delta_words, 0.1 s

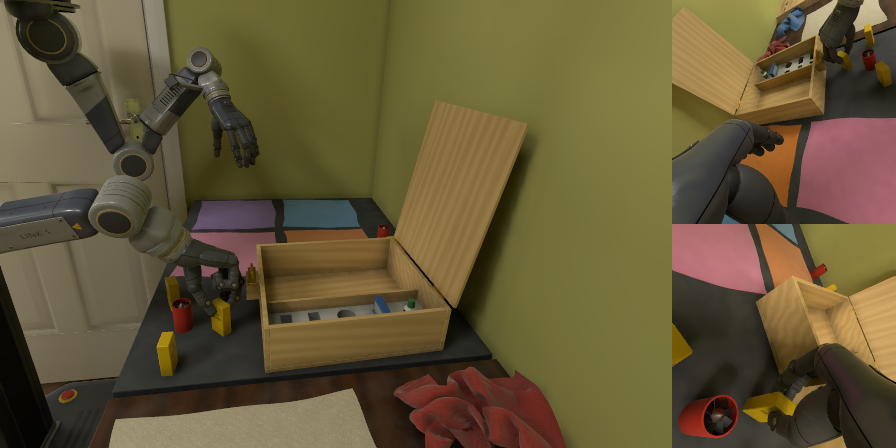R -184 412 560, 19 97 -16, 66 0 75, 13, tips 15 32 124, 24 60 126, 7 61 125, -9 40 59, -21 39 53. L -253 246 938, 0 100 0, -72 0 70, 96, tips 15 12 123, 21 -106 124, 4 -106 125, -13 -107 122, -28 -104 102. Base. Camera 469, 2 40 92, 100 -5 0

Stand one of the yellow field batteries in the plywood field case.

R up 24 cw 2 close 13t501515495i499493497m499493497r500501498l500501499 L right 0 B500500500
